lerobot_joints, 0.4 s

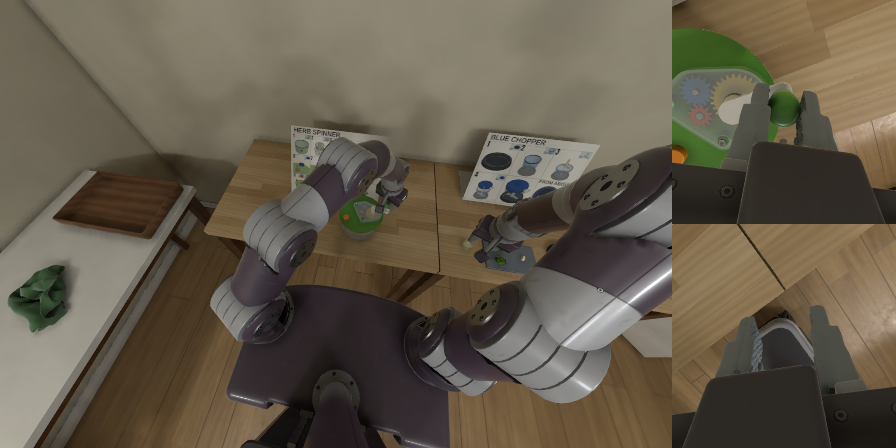R joints 27 3 27 120 3 13 -4, 374 -347 281, 26 -12 -96, -42 -91 0, 40. L joints -31 44 24 67 0 32 0, 525 -87 191, 20 -11 -97, -51 -86 0, 24. Torso joints 891. Base. Camera 9 11 871, 50 10 -86, 20 -98 0
{"right_j1.pos": 27.0, "right_j2.pos": 3.4, "right_j3.pos": 27.0, "right_j4.pos": 119.5, "right_j5.pos": 2.5, "right_j6.pos": 13.4, "right_j7.pos": -4.3, "right_grip.pos": 42, "left_j1.pos": -30.7, "left_j2.pos": 44.2, "left_j3.pos": 24.0, "left_j4.pos": 66.8, "left_j5.pos": -0.3, "left_j6.pos": 31.7, "left_j7.pos": 0.2, "left_grip.pos": 25, "t1.pos": 891.5, "forward.pos": 0.0, "left.pos": 0.0, "turn_left.pos": 0.0}

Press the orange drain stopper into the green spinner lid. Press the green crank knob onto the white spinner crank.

{"right_j1.pos": 41.3, "right_j2.pos": 4.7, "right_j3.pos": 24.1, "right_j4.pos": 114.7, "right_j5.pos": -1.2, "right_j6.pos": 17.4, "right_j7.pos": 0.2, "right_grip.pos": 42, "left_j1.pos": -30.7, "left_j2.pos": 44.2, "left_j3.pos": 24.1, "left_j4.pos": 66.8, "left_j5.pos": -0.3, "left_j6.pos": 31.6, "left_j7.pos": 0.3, "left_grip.pos": 0, "t1.pos": 891.4, "forward.pos": 0.0, "left.pos": 0.0, "turn_left.pos": 0.0}
